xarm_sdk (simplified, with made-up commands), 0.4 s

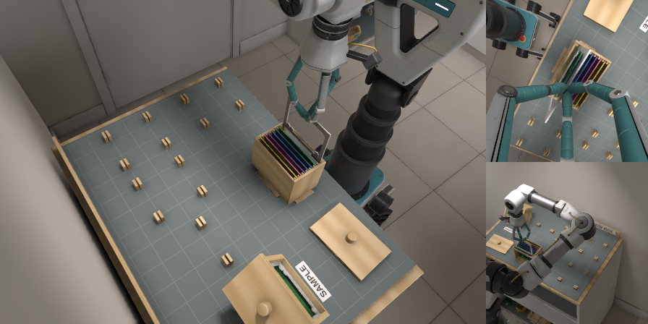R 375 -30 1066, 2 3 -100, 99 -16 1, 0, tips 0 -7 198, 4 3 199, -4 3 198. Base. Camera 839 218 1656, -40 -36 -84, -71 70 4
arm.set_servo_cartesian([375.0, -30.0, 1065.6, 179.2, -1.7, 80.9])
arm.set_gripper_position(0)
arm.move_thumb(0.0, -7.3, 198.1)
arm.move_index(3.8, 2.6, 199.1)
arm.move_middle(-4.0, 2.6, 198.5)
base.move(0.0, 0.0, 0.0)

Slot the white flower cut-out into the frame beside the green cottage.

arm.set_servo_cartesian([375.6, -29.8, 1002.3, 179.3, -1.6, 81.0])
arm.set_gripper_position(113)
arm.move_thumb(0.0, 9.7, 191.3)
arm.move_index(-20.2, -11.3, 186.4)
arm.move_middle(18.3, -10.3, 186.9)
base.move(0.0, 0.1, 0.0)
